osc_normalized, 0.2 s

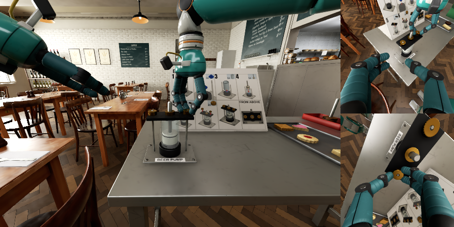R 541 -51 994, 0 0 -100, 81 58 0, 16, tips 0 -17 144, 12 16 146, -12 16 145. L 465 154 1057, 58 -55 -60, -68 -73 1, 33, tips 0 26 145, 12 -25 146, -12 -24 146. Base. Head 0 17. Camera 202 0 1085, 95 0 -30, 0 -100 0

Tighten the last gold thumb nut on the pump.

[0.000, 0.000, 0.000, 0.000, 0.000, -0.689, 0.99, 0.000, 0.000, 0.000, 0.000, 0.000, 0.000, 0.000, 0.000, 0.000, 0.000, 0.000, 0.000, 0.000, 0.000, 0.000, 0.47, 0.000, 0.000, 0.000, 0.000, 0.000, 0.000, 0.000, 0.000, 0.000, 0.000, 0.000, 0.000, 0.000, 0.000]
